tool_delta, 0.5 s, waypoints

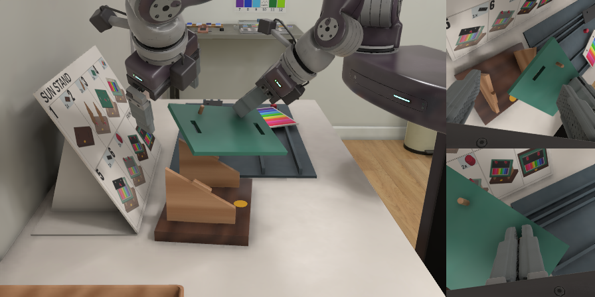R 40 274 875, -67 67 33, 36 -10 93, 6. L -81 211 704, -2 77 63, 60 -50 63, 94. Base. Camera 443, 0 38 92, 100 -1 0

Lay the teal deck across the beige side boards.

R526447514535514450494 L500500501500500500500 B500500500
